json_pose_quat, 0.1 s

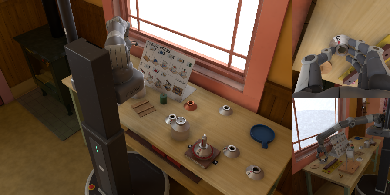R 569 527 39, -4 -2 -100, -84 -55 4, 38, tips 0 -30 175, 30 28 177, 0 32 178, -30 27 177. Base. Camera -654 -915 1219, 54 55 -64, 68 -73 -5
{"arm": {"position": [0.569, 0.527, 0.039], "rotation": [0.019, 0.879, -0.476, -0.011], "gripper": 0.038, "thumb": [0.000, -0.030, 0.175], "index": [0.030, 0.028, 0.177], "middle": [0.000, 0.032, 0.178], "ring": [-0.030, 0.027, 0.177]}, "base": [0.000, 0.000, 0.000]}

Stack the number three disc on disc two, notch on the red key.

{"arm": {"position": [0.569, 0.526, 0.039], "rotation": [0.019, 0.879, -0.477, -0.011], "gripper": 0.023, "thumb": [0.000, -0.028, 0.175], "middle": [0.000, 0.027, 0.177]}}
